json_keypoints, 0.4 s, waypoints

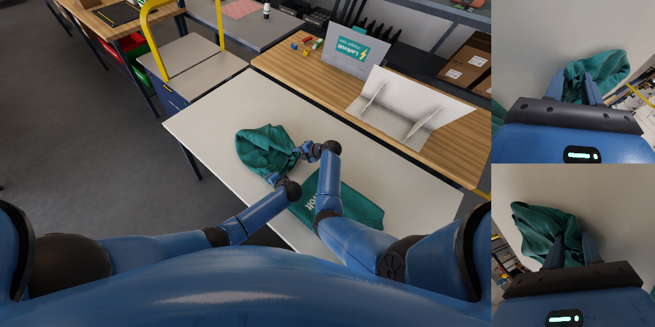R 623 -264 45, 46 35 -82, -58 -58 -57, 35. L 475 -118 44, 58 20 -79, 58 58 57, 35. Base. Head 0 60. Camera 97 0 845, 50 0 -87, 0 -100 0
{"right": {"points": [568.1, -305.8, 142.7, 639.2, -248.1, 60.4, 607.7, -280.0, 29.1]}, "left": {"points": [405.4, -141.7, 138.2, 491.0, -101.7, 59.3, 459.4, -133.7, 27.9]}, "base": [0.0, 0.0, 0.000], "head": [0.002, 1.046]}

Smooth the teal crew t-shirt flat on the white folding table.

{"right": {"points": [542.8, -306.5, 235.1, 610.7, -255.3, 146.0, 578.0, -289.3, 118.4]}, "left": {"points": [409.9, -135.7, 229.4, 485.1, -95.5, 140.7, 454.0, -132.3, 114.6]}, "base": [0.1, 0.0, 0.000]}
